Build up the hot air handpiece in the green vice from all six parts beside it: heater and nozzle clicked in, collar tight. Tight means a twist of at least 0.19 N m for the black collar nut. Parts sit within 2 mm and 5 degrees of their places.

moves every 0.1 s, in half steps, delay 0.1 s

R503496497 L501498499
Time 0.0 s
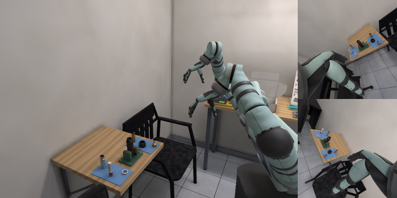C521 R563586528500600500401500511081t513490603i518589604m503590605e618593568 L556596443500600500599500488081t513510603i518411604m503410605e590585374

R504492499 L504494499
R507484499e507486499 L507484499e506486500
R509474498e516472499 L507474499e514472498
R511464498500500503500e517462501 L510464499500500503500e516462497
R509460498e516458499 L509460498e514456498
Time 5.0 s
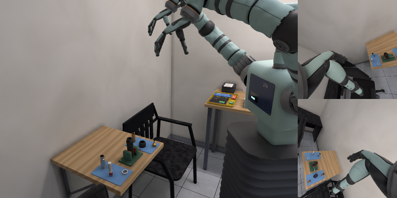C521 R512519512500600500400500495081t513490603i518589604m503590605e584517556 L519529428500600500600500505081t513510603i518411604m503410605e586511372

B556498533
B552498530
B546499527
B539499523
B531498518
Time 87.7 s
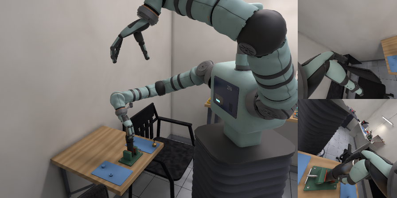C521 R472645486500600501539501408033t513515605i520561605m505561604e518600545 L488529407500600500598500520081t513510603i518411604m503410605e562510362

R503500500499604501500e565562533
R503502500499604501500
R504500499499602501500
R503500497500590500500
R503500497500574500500
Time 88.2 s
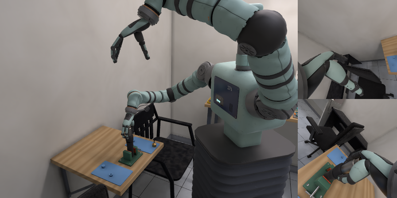C521 R472645486500600500446500416033t514516605i520562606m505561604e535615554 L489529407500600500598500520081t513510603i518411604m503410605e561510362

R503500497499556501500
R503500497499540501500t502521494i498488497m500493499
R502500496500520500500
hold
hold
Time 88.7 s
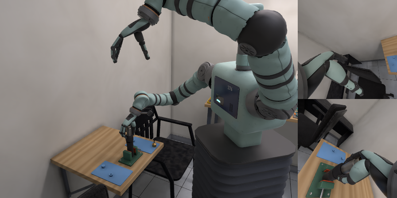C521 R472645487500600499418500443033t513516605i519562605m505561605e539620553 L489529407500600500598500520081t513510603i518411604m503410605e561510362

R503498497t502517496i499492498m500495499
Rt501506500i500497500m500499500
R503496497501496499500t500499500i500501500m500501500
R503494497501492499500t500499500i500501500m500501500
R503494497501482501500t500499500i500502500m500502500
R503496497499468501500t500498500i500502500m500502500
R503496500500450500500t500495500i500505500m500506500
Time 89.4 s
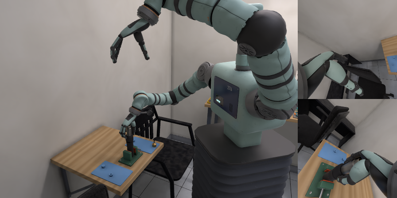C521 R472645486500600500421500439037t513513605i520564605m505562605e538619553 L488529407500600500598500520081t513510603i518411604m503410605e561510362

R503496500500434500500
R501496499500414500500t500498500
R501496499501400499500
R503496500500394497500
R503494500499392499500m501500500
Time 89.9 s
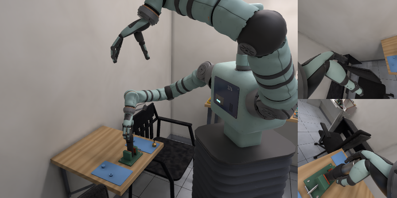C521 R472645486500600501483501402046t513509605i520568605m505568605e530609554 L489529407500600500598500520081t513510603i518411604m503410605e561510362

R503492500500392500500
R504494499500392500500
R503494500501392499500
R503494500501392499500
R503494500503392500500
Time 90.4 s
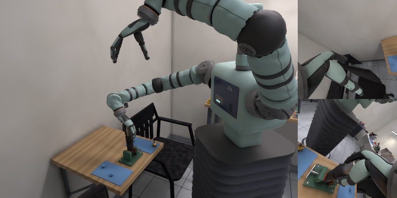C521 R472645486500600499577500436046t513510605i520568605m506569605e512592540 L488529407500600500598500520081t513510603i518411604m503410605e562510362

R503494500503392500500
R503494500503392500500
R501494501503392500500
R503496503503392500500e491464454
R503496503503392503500
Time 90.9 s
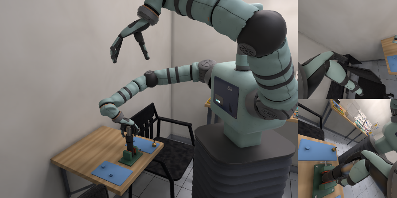C521 R472644486500600499594500533046t513510605i520568605m506569605e503577520 L488529407500600500598500520081t513510603i518411604m503410605e562510362

R503498503503392503500
R501498501503392500500
R501498501501394499500
R501498501500394500500e500472518
R501498501501394501500
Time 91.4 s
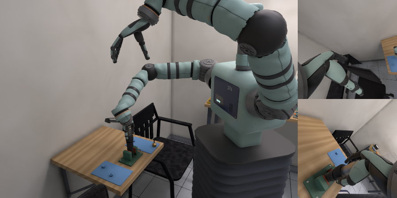C521 R472644487500600500518500598046t513510605i520568605m506569605e502566518 L489529407500600500598500520081t513510603i518411604m503410605e562510362

R501498501501396501500
R503500500500410500500
R501498499499426499500
R501498499500446500500
R501498501500462500500e507500529
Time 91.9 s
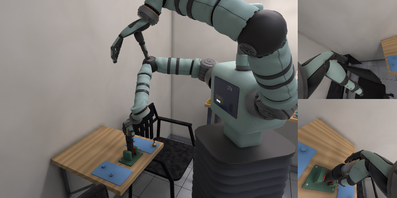C521 R472645487500600500438500578046t513510605i520569605m506569605e504559528 L489529407500600500598500520081t513510603i518411604m503410605e562510362

R501498501500480500500
hold
hold
hold
Rt500506500i500495500m500495500
R501496499500502500500t500511500i500489500m500489500
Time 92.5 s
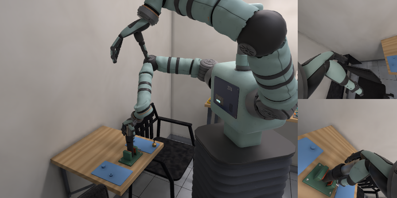C521 R472645487500600501420500560046t513510605i520569605m506569605e505559532 L488529407500600500598500520081t513510603i518411604m503410605e561510362

Rt500504500i500498500m500499500
R501496501500502500500t500508498i500499499m499500499
R501498501500504500500t501516497i500497499m499498499
R501498501499506501500t502519496i499494499m500494498
R500498503499516501500t502518496
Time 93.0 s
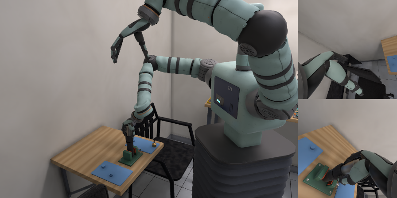C521 R472645486500600500422500562036t512515604i520563605m505563604e505559531 L489529407500600500598500520081t513510603i518411604m503410605e561510362

R500498503500530500500t503521495i499490498m500491498
R499498501500546500500
R499498501500562500500
R500498503500580500500
R500498503500594500500
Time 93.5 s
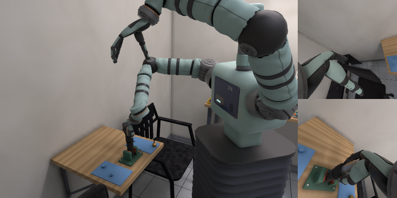C521 R472645486500600500442500582033t511515604i520561605m505561604e504561526 L489529407500600500598500520081t513510603i518411604m503410605e561510362

R500498503501600501500m500493499
R501498504501602501500
R503498503499600501500
R503498503499600501500t506522495m500493498e500542492
R501498504500600500500
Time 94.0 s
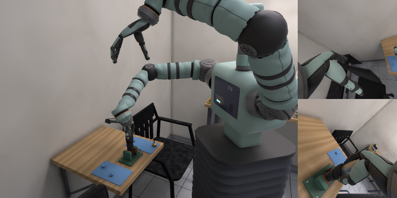C521 R472645486500600500537500593033t510515604i520561605m505561605e502568517 L489529407500600500598500520081t513510603i518411604m503410605e561510362

R503498503500600500500
R503498503500600503500
R503500503500602503500
R503500503500602500500
R503500503500600500500e521552556
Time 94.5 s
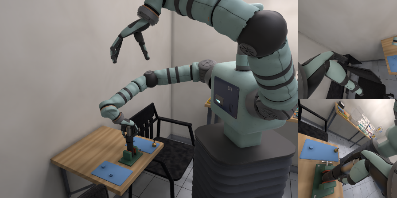C521 R472645486500600500597500522033t512515605i520561605m505561604e504579521 L488529407500600500598500520081t513510603i518411604m503410605e562510362

R504500504499600501500
R504500504499602501500
R504500502500602500500
R504500502500600500500
R504500502499600501500e560564562
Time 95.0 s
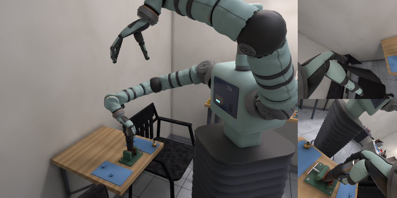C521 R472645486500600501574501433033t512515605i520561605m505561604e512593540 L488529407500600500598500520081t513510603i518411604m503410605e562510362

R504500502499602501500
R504500502499602499500
R506500500499600499500e562556533
R504500499500600500500
R504500499499598501500t506521494
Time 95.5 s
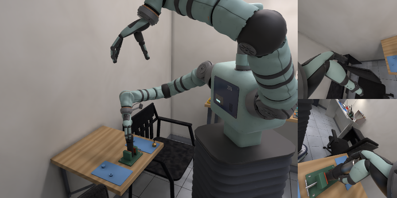C521 R472645486500600501487501401033t511516604i520562605m505561604e529609554 L488529407500600500598500520081t513510603i518411604m503410605e562510362

R504500499499586501500
R503500497500572500500
R503498497500554500500
R504498496500538500500
R503498495500520500500
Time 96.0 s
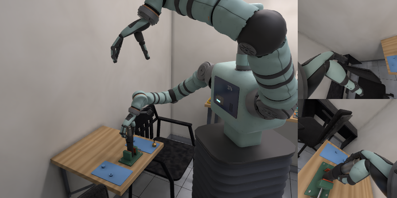C521 R472645487500600500423500436033t513516604i520562605m505561604e538617555 L489529408500600500598500520081t513510603i518411604m503410605e561510362

R503498495500506500500
R503498497500502500500
hold
R503498495t503516497i499492499m500494499
Rt501505500i500497500m500498500
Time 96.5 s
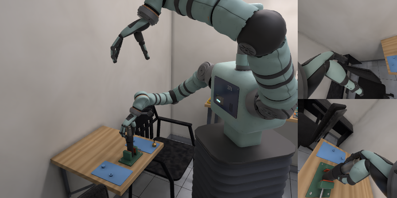C521 R472645487499600500418499443033t513516604i520562605m505561604e538618554 L488529408500600500598500520081t513510603i518411604m503410605e561510362

R503496495501498499500t500499500i500501500m500501500
R503496497501496499500t500499500i500502500m500502500
R503494497500494500500t500499500i500502500m500502500
R503494497500482500500t500499500i500503500m500503500
R503494497500468500500t500496500i500505500m500505500
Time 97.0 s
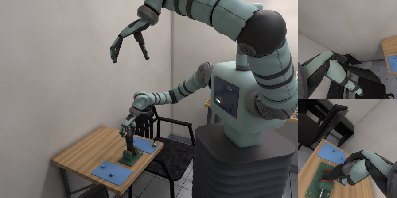C521 R472645486500600500421500439038t513513605i520564605m505563605e538618554 L488529407500600500598500520081t513510603i518411604m503410605e561510362

R503496500500450500500i500503500
R503498500500432500500i500502500
R503498500499414499500t500499500m501502500
R503496500500400497500
R501494499500394500500
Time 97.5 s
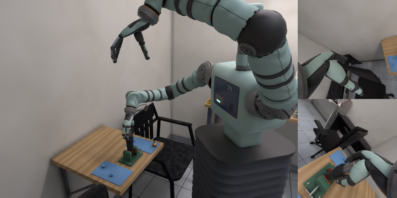C521 R472645486500600501473501404046t513509605i520568605m505568605e533611556 L489529407500600500598500520081t513510603i518411604m503410605e561510362

R501494499499392499500e433448455
R504494499500392497500t500501500m500500501
R504494499500392500500
R503494500500392500500
R503494500503392500500
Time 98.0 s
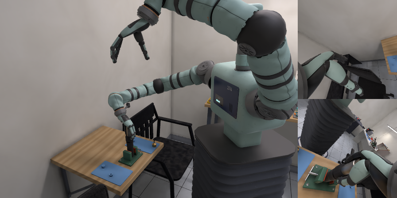C521 R472645486499600499570500428046t513510605i520568605m506569606e515596544 L488529407500600500598500520081t513510603i518411604m503410605e561510362

R504494502503392500500
R504494502503392500500
R503494500503392500500
R501494501504392502500
R503496503504392502500
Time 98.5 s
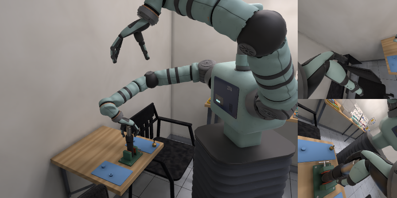C521 R472644486500600499597500524046t513510605i520568605m506569606e504580523 L488529407500600500598500520081t513510603i518411604m503410605e562510362

R503496503503392500500
R501498501503392500500e497468481
R501498501503392500500
R501498501501394501500
R501498501501394501500
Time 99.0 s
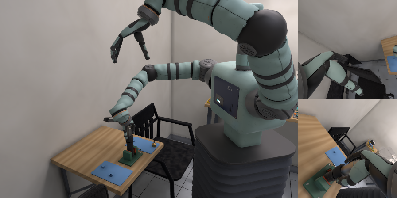C521 R472645487500600500528500596046t513510605i520568605m506569606e502568517 L489529407500600500598500520081t513510603i518411604m503410605e562510362

R501498501500394500500e504472531
R501498501500396500500
R503498500500410500500
R503498500500426500500
R501500501500444500500
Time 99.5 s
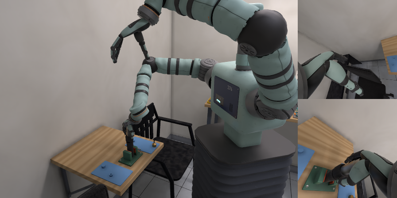C521 R472645487500600500443500582046t513510605i520568605m506569606e504560526 L489529407500600500598500520081t513510603i518411604m503410605e562510362

R500498500500462500500
R501496499500480500500
hold
hold
Rt500503500i500497500m500497500
R503498500500504500500t500508500i500492500m500491500
